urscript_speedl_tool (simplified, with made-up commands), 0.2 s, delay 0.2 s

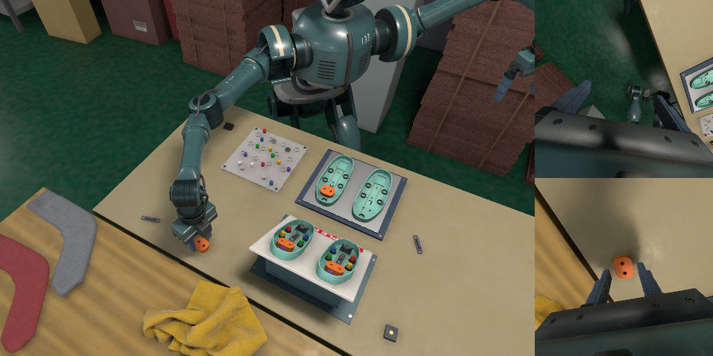R -187 864 494, -1 100 0, 64 0 76, 46. L 673 627 810, -1 100 0, -96 -1 -29, 110. Base. Camera 897, -1 77 63, 100 1 0

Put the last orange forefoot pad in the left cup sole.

right: speedl(in_tool([0.000, -0.001, 0.010, 0.00, 0.00, 0.00]), a=5)
right: rq_move(149)
left: speedl(in_tool([0.000, 0.000, 0.000, 0.00, 0.00, 0.00]), a=5)
left: rq_move(0)
set_base([0.000, 0.000, 0.00])
